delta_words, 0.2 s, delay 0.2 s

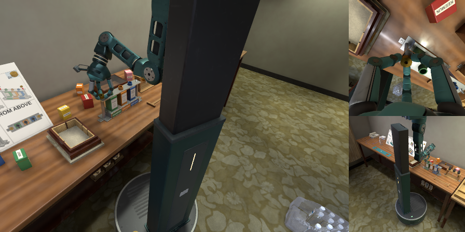R -285 494 752, -1 100 0, 48 1 88, 24, tips 0 -22 153, 17 10 152, -17 10 152. Base. Camera 634, 7 61 79, 99 -12 0

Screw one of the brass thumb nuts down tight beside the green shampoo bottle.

R right 0 cw 47 close 16t500506498i493496497m508495496 B500500500
